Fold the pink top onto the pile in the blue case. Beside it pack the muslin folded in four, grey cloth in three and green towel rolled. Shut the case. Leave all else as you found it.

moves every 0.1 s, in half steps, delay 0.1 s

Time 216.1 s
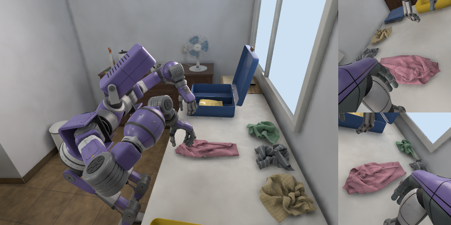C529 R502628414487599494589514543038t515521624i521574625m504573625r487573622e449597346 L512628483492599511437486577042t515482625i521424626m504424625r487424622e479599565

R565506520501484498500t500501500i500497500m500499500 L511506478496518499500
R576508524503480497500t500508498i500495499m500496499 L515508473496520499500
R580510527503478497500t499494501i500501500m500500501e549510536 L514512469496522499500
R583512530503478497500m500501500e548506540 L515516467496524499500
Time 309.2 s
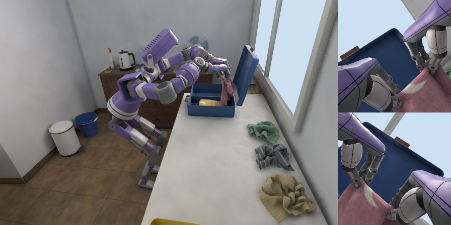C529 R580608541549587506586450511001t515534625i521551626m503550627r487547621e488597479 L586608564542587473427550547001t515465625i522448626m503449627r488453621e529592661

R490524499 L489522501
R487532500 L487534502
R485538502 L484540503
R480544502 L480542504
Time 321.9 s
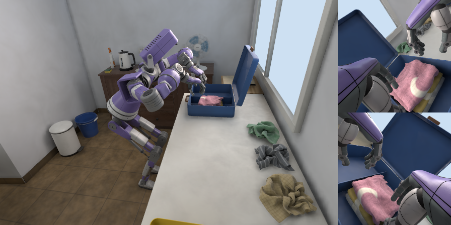C529 R534627541515599503596485524036t515521624i521572625m504572625r487573621e469598467 L543627577511599491423514562036t515479624i521428625m504428625r487427622e523592672

R496480480499494510500 L502480507506504508500
R499490489 L501490504
R499496497499500502500
hold
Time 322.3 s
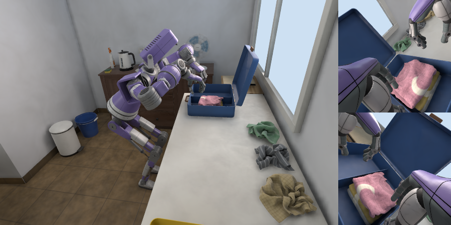C529 R533623537509600503596491527036t515521624i521572625m504572625r487573621e468597467 L542623579506600494424509565036t515479624i521428625m504428625r487427622e523590672

hold
hold
B500499500
B500497500
B500494500
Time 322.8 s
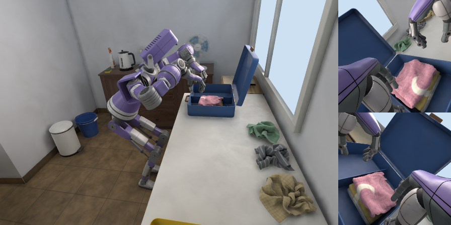C529 R533623537509600502596491527036t515521624i521572625m504572625r487573621e468597467 L542623579507600494424509565036t515479624i521428625m504428625r487427622e523590672

B500491500
B500488500
R501500498 B501486500
B501484500
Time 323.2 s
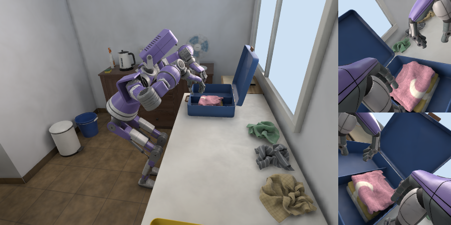C529 R532623533509600502596491527036t515521624i521572625m504572625r487573621e467597462 L541623575507600494424509565036t515479624i521428625m504428625r487427622e522591667

B501482500
B500480500
B500477500
B500475500
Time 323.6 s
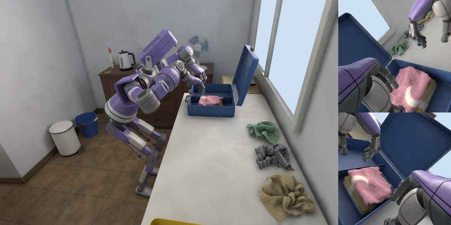C529 R531623526508600502596491527036t515521624i521572625m504572625r487573621e465597454 L540623567507600494424509565036t515479624i521428625m504428625r487427622e520591659

B501474500
B501472500
B501469500
B501467500
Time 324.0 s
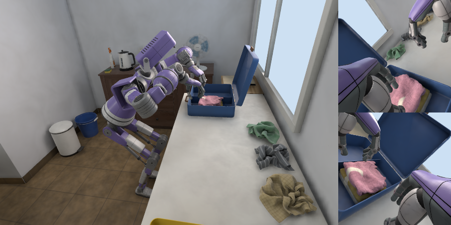C529 R529623514508600502596491527036t515521624i521572625m504572625r487573621e463597442 L538623556507600494424509565036t515479624i521428625m504428625r487427622e518591648

B501466500
B501465499
B501463499
B501462500
